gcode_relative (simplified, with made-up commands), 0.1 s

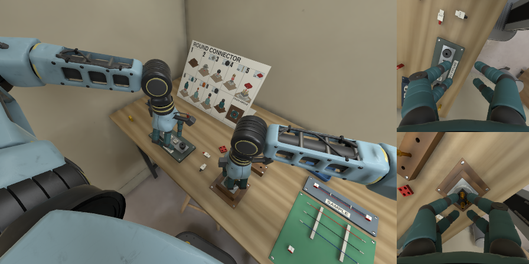R 350 32 881, 0 0 -100, -87 -49 0, 13, tips 18 -15 131, 19 15 131, -19 15 131, -19 -15 131. L 356 262 947, 0 0 -100, -99 -11 0, 40, tips 18 28 131, 19 -28 131, -19 -28 131, -19 28 131. Base. Camera 122 37 1354, 57 29 -77, 45 -89 0

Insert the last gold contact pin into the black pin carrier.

T1 G91 G1 X5.7 Y-0.3 Z8.7 A0.0 B0.0 C-3.0 S18.3
T2 G91 G1 X0.0 Y0.0 Z0.0 A0.0 B0.0 C0.0 S39.2
